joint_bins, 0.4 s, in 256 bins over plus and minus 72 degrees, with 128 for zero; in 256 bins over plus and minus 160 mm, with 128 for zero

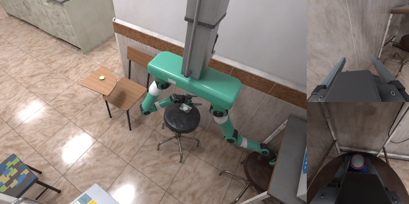R joints 75 23 62 -17 -32 21, 111 -766 564, 5 -82 -57, -100 -7 0, 49. L joints -41 -32 142 -1 -44 1, 247 -8 696, 70 -58 -41, -64 -77 0, 80. Torso joints 25. Base. Camera -732 -248 1880, 50 36 -79, 57 -82 -2

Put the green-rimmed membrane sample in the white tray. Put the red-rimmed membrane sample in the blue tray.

128 132 117 129 130 128 150 128 128 128 128 128 128 254 128 128 128 128
